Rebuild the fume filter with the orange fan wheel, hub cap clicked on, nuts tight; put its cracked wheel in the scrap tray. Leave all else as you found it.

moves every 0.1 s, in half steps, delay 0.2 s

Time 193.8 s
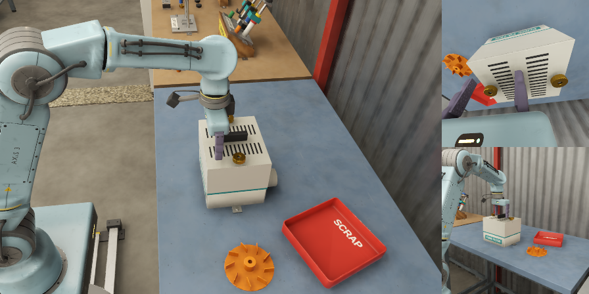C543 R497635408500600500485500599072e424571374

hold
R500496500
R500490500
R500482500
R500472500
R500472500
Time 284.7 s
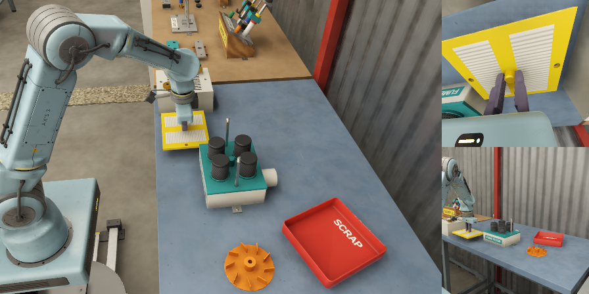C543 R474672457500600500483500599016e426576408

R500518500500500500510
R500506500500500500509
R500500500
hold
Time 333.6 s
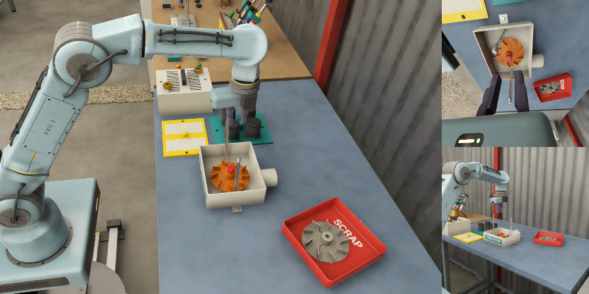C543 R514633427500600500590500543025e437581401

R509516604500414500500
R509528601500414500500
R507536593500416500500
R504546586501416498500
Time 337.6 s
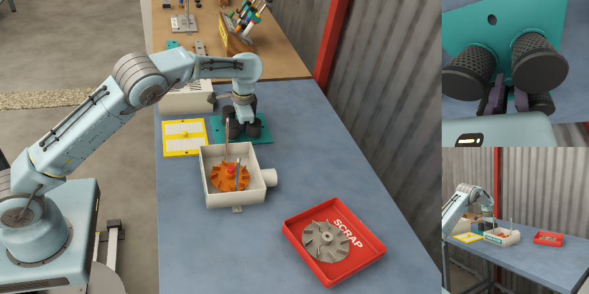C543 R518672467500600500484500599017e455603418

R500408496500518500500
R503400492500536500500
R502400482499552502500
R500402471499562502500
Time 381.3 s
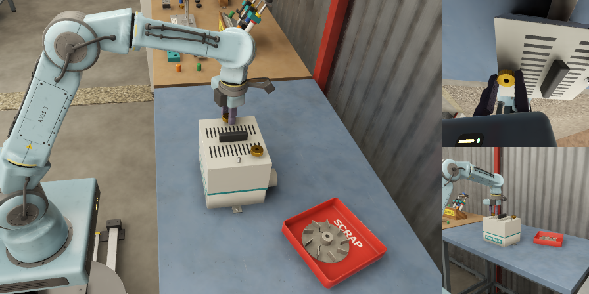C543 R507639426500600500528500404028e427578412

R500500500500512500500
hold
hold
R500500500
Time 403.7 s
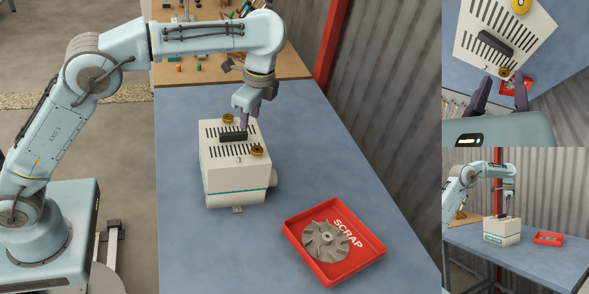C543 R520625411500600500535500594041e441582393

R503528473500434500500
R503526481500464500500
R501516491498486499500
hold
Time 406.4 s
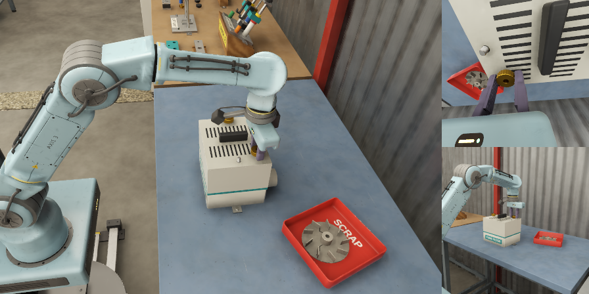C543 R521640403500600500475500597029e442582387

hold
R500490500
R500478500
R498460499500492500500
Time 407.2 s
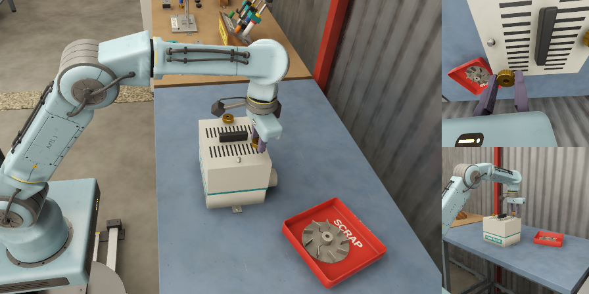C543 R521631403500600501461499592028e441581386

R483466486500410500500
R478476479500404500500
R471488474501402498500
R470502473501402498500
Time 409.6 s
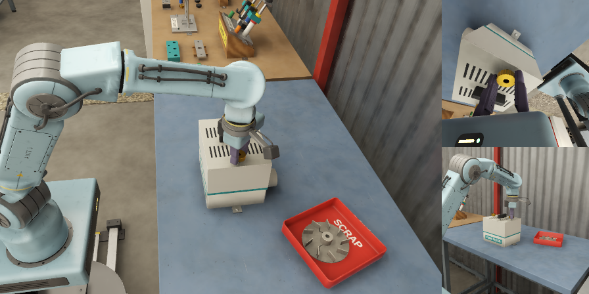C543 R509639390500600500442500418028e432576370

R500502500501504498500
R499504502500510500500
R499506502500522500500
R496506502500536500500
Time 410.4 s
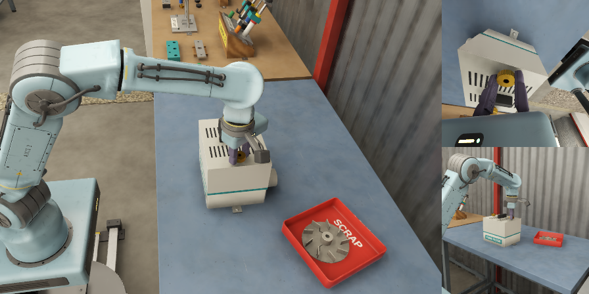C543 R509639391500600500418500443028e430575373

R500506512500604500500
R501506513499602502500
R504506512499604502500
R505506510500604500500
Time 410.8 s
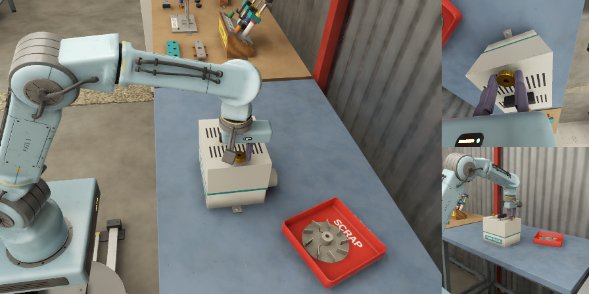C543 R508639394501600500401500513028e429574377

R508506510501604503500
R510506507501604503500
R511506505501602503500
R512506503501606503500
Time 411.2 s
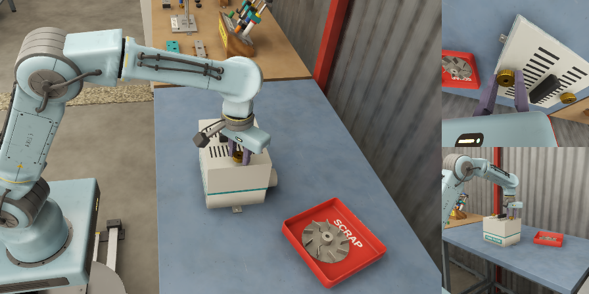C543 R510639396501600500446500584028e430575382

R512506500501608503500
R511506498502610501500
R510506495502610501500
R510506492502608501500
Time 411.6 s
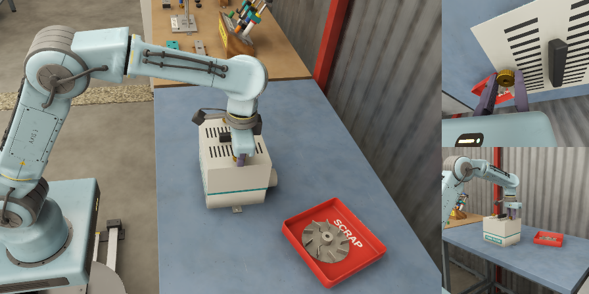C543 R512639397501600500523500597028e432576386

R508506491502608501500
R507506490502608501500
R503506488502608501500e506504506
R501506487502610501500
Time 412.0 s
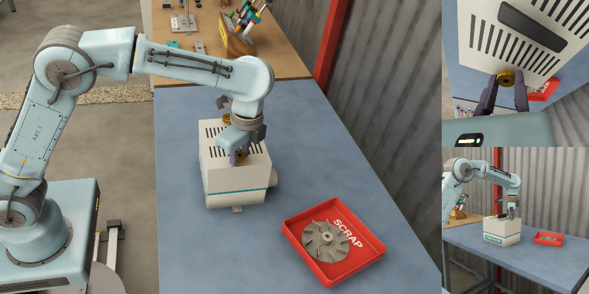C543 R515639395501600499587500550028e434577390

R500506486502610501500
R497506486502608501500
R494506487503608499500
R492506490500606500500
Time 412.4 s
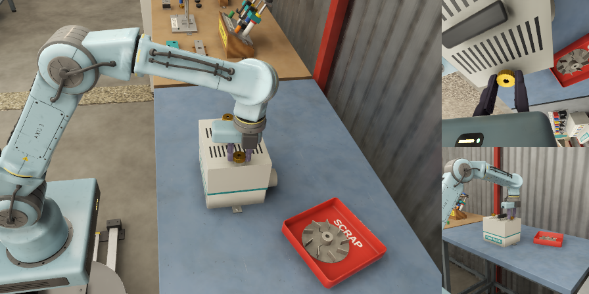C543 R515639392500600500598500480028e434578393

R489506491500606500500
R488506492500608500500
R487506494499610502500
R487506499501608503500
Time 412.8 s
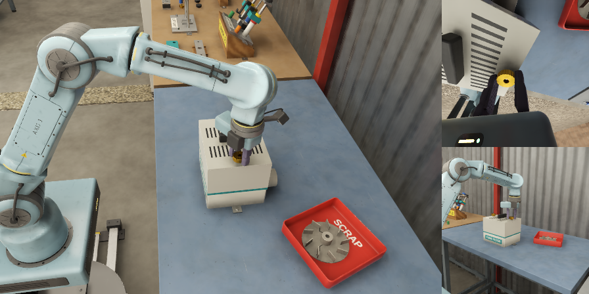C543 R513639390501600500553500415028e432577397

R488506500500594500511
R493502500500554500500
R497498501
hold
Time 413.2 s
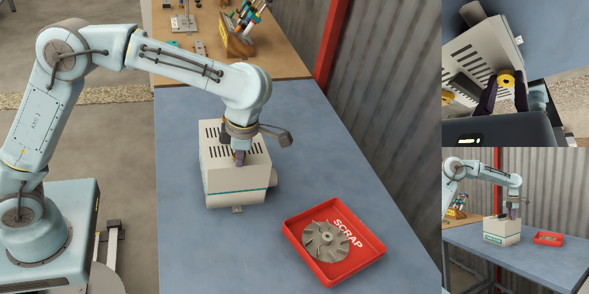C543 R511640389501600500482500402040e431577401

hold
hold
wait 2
R507500497500458500500
R513500494500414500500
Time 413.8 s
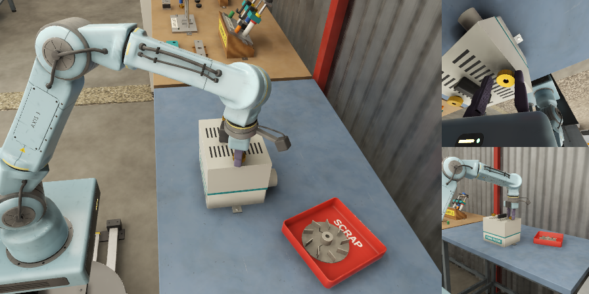C543 R511639389501600500485500401039e431577401

R516500498500396500500
R516500505500396500500
R513500509500394500500
R511500512500394500500
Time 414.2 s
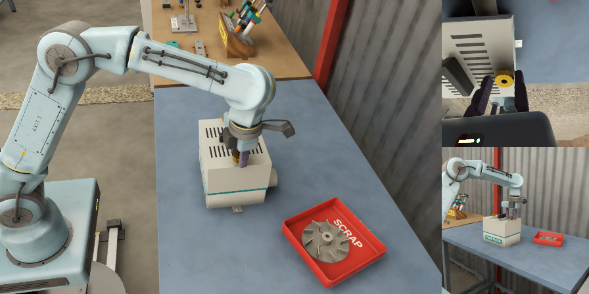C543 R514639389500600500551500414039e433577396

R507500514500392500500
R506500516500388500500
R504500517500390500500
R499500516500388500500
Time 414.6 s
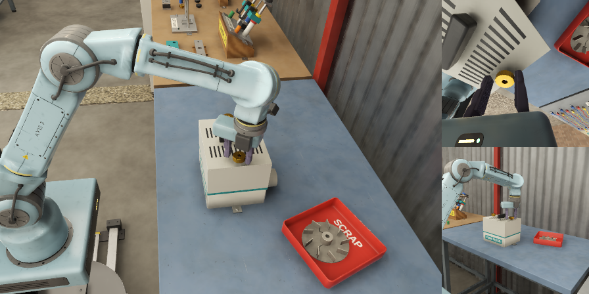C543 R516639393500600500599500490039e435578393

R495500516500390500500
R491500513500392500500
R490500512501394498500
R489500510501394498500
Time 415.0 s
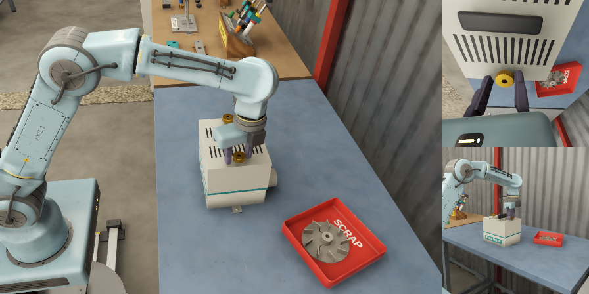C543 R515639396500600500574500567039e434577389

R486500507500394500500
R483500504500392500500
R483500501500394500500
R484500499500396500500
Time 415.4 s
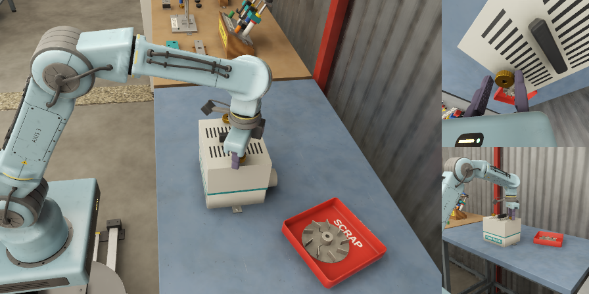C543 R511639397500600500502500600039e432576386

R486500496500396500500
R487500491501398498500
R488500490501398498500
R492500487501398498500
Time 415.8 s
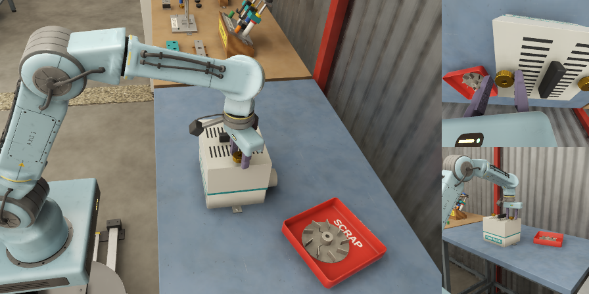C543 R509639396500600500437500578039e430574382

R494500487500402500500
R497500486500402500500e499500473
R500500486501402498500
R503500485501402498500
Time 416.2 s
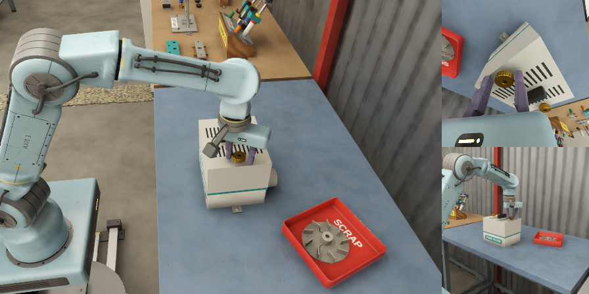C543 R507639393500600500400500504039e429574377

R505500489500410500460
R504500493500448500500
hold
R500500500500498500500
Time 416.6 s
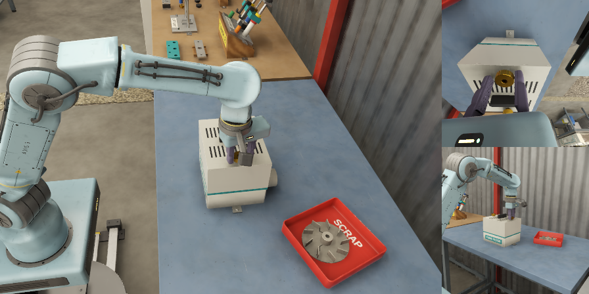C543 R508639391500600500411500454031e430575373

hold
hold
R496500500500512500500
R495500504500550500500
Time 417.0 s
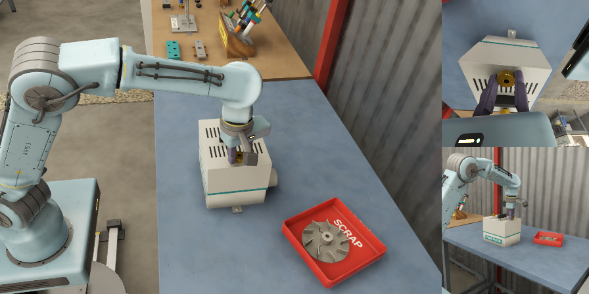C543 R508639391500600500412501453028e430575373

R496500509499586502500
R498500511499600502500
R500500512500604500500
R502500511499604502500
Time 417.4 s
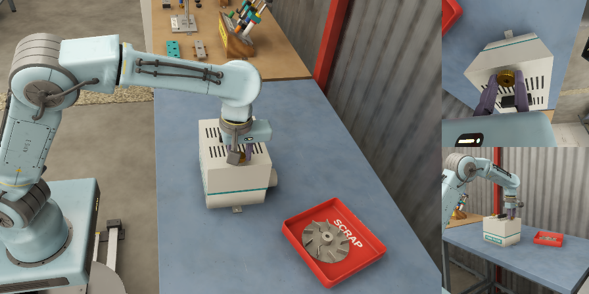C543 R508639393500600500400500505028e429574376

R505500510501604503500
R506500509501604503500
R509500508501604503500
R510500507501602503500
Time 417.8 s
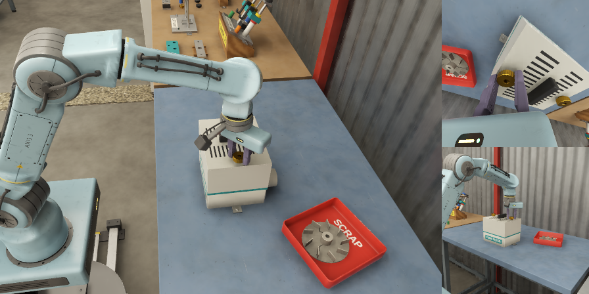C543 R509639396501600500433500574028e430574381

R511500505501604503500
R511500502501606503500
R513500499502608501500
R512500496502606501500
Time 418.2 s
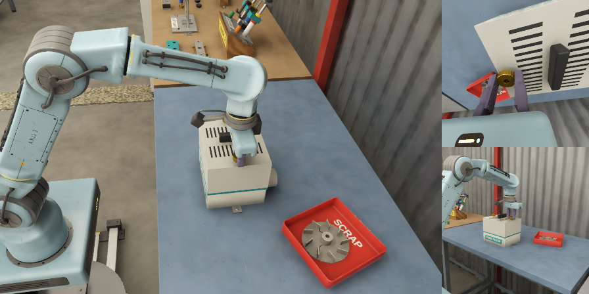C543 R512639397500600500506500600028e432575385

R510500495502606501500
R510500492502606501500
R507500490502608501500
R505500489500606500500
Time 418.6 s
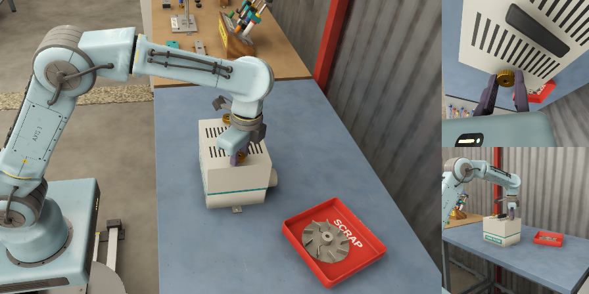C543 R514639395500600500583500556028e434577389

R503500488500608500500
R500500488500608500500e500502507
R499500487500608500500
R496500488500604500500
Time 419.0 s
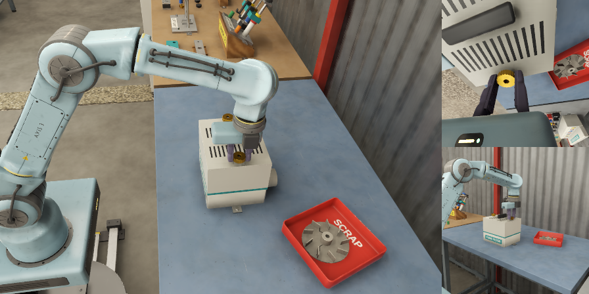C543 R515639393500600500599500487028e434577392

R493500488500608500500
R491500492500608500500
R490500493500604500500
R489500495500606500500
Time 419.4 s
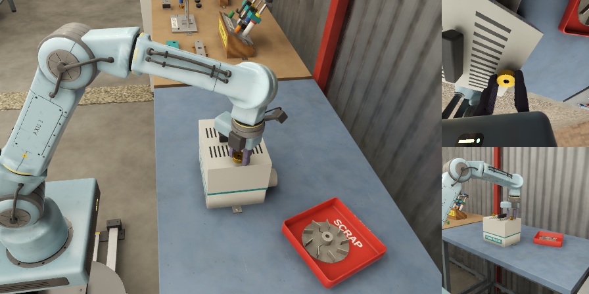C543 R514639390500600500559500419028e433577396

R488500497500606500500
R489500498500588500511
R494500498500550500500
hold
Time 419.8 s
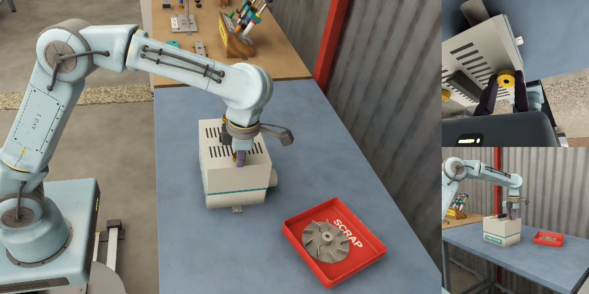C543 R511639389500600500483500401033e431577400

hold
hold
hold
R506500499500454500500
R512500496500408500500
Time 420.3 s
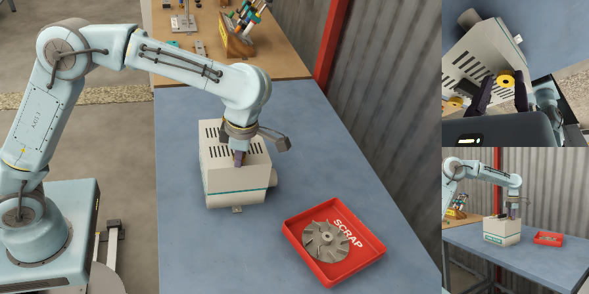C543 R511639389500600500481500402039e431577401

R516500498500394500500
R516500505500396500500
R513500509500394500500
R512500510500394500500
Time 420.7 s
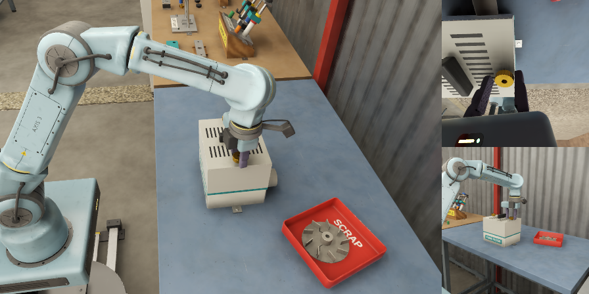C543 R514639390500600500561500421039e433577396

R507500514500392500500
R506500516500390500500
R502498516500390500500
R499500516500390500500
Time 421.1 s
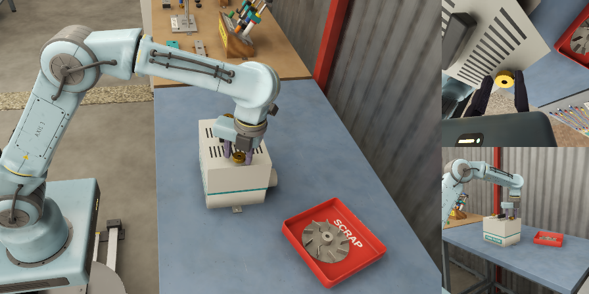C543 R516639392500600500598500481039e435578392

R495500516500388500500
R493500515500388500500
R489500514500392500500
R486500510500396500500
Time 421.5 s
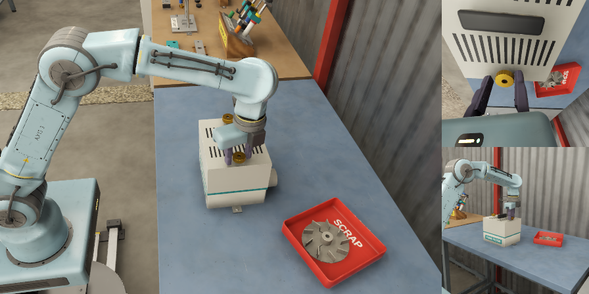C543 R515639396500600500579500562039e434577389

R486500507500394500500
R485500505500394500500
R483500501501392498500
R483500496501394498500
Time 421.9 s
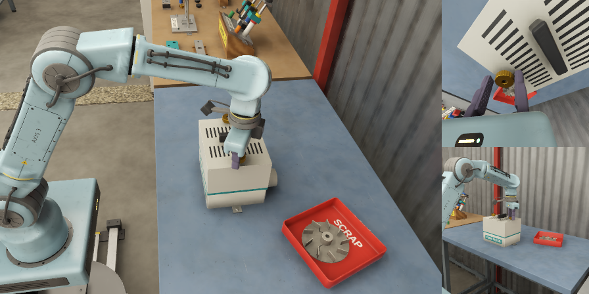C543 R512639398500600500510500599039e432576386

R485500493500396500500
R487500491500396500500
R489500491500400500500
R492500487500400500500
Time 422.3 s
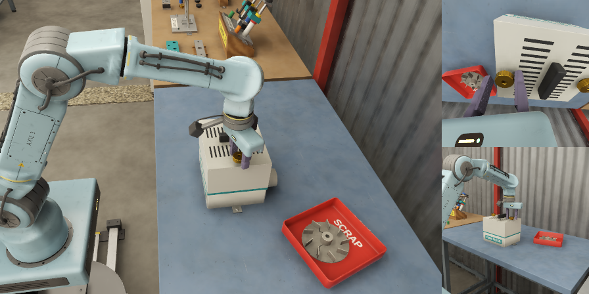C543 R508639396500600500435500576039e430574381

R494500487500398500500
R495500485501400498500e497500472
R500500486501404498500
R505500484500402500500
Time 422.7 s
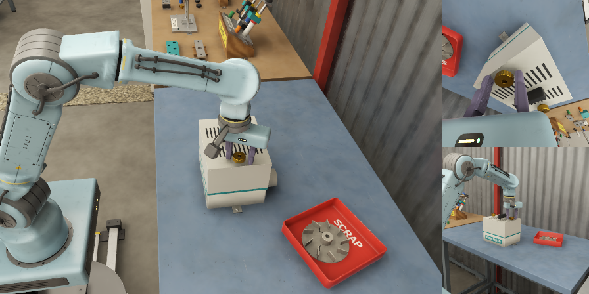C543 R507639394500600500401500511039e429574376

R507500490500414500461
R504500493500452500500
R499500497500486500500
hold
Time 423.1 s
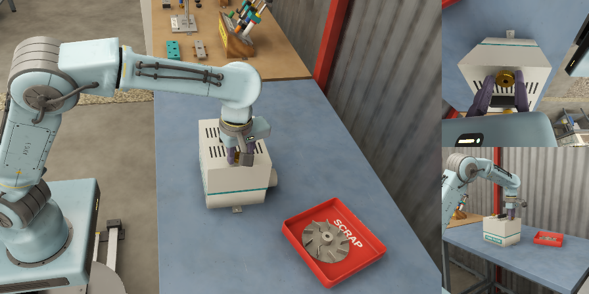C543 R508639391500600500411500454030e430575373

hold
R496500500
R496500502500514500500
R496500507500554500500
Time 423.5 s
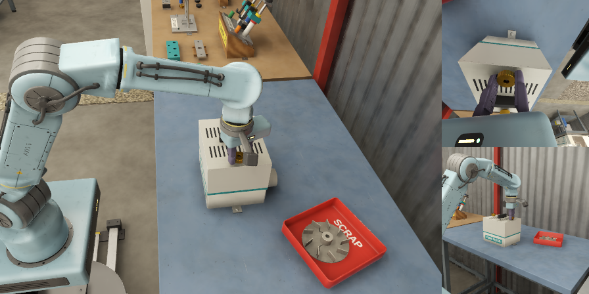C543 R508639391500600500412500453028e430575373

R495500511500588500500
R499500513500602500500
R500500514502606501500
R504500512500604500500
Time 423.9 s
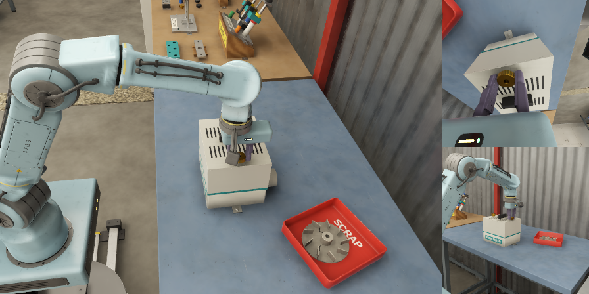C543 R508639393500600500400500507028e429574376

R505500510500602500500
R508500510502600501500
R509500508501604503500
R510500507501602503500
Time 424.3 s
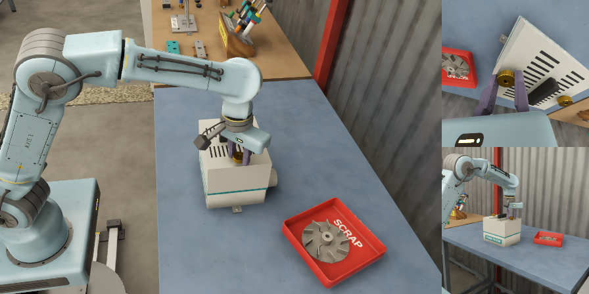C543 R509639396501600500434500575028e430575381

R512500503502604501500
R513500501502606501500
R513500499502606501500
R512500496502606501500
